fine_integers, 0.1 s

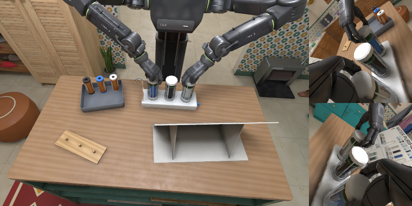R 425 -94 166, 0 -1 -100, 41 91 -1, 49, tips 15 10 105, 20 71 105, 5 72 105, -8 33 49, -18 33 44. L 423 83 166, 0 1 -100, -47 88 1, 49, tips 12 -10 105, 20 -71 105, 5 -72 105, -8 -34 49, -18 -34 44. Base. Camera 1013 -55 775, -59 -3 -80, -7 100 2
42462,-9411,16646,-6548,-30700,126,4877,1542,990,10456,2008,7098,10545,464,7155,10497,-794,3338,4907,-1764,3326,4418,42283,8340,16650,7622,-30457,-149,4899,1229,-974,10455,2037,-7078,10528,504,-7188,10485,-789,-3407,4884,-1800,-3406,4382,0,0,0

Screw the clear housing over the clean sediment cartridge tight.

42473,-9447,16602,-12150,-28920,132,3435,1349,4082,9657,1827,5341,10331,443,5355,10100,-795,3439,4833,-1766,3429,4340,42401,8300,16591,1805,-31331,-10,3444,1427,-4072,9667,1887,-5339,10318,499,-5478,10111,-790,-3489,4745,-1775,-3395,4386,-5,-11,-4
